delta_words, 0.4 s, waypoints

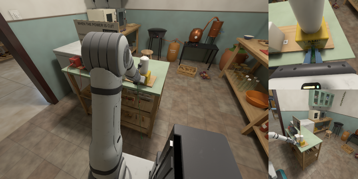R 48 489 686, 27 71 65, 92 1 -39, 12. Base. Head -75 40. Camera 1369, 0 64 77, 100 0 0

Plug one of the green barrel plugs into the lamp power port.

R right 6 up 3 away 12 tipaway 1 tipright 1 close 11 B500500500 E501500
